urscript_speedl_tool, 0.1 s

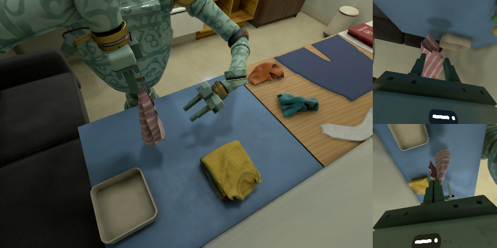R -126 336 338, 12 99 -4, -44 9 89, 2. L 24 549 421, -77 51 -38, 44 0 -90, 44. Base. Camera 746, 2 83 56, 100 -2 0

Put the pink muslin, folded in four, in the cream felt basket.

speedl(in_tool([0.000, 0.000, 0.000, 0.00, 0.00, 0.00]), a=5) # right
rq_move(248) # right
speedl(in_tool([0.012, -0.002, 0.012, -0.02, -0.05, 0.02]), a=5) # left
rq_move(153) # left
set_base([0.000, 0.000, 0.00])
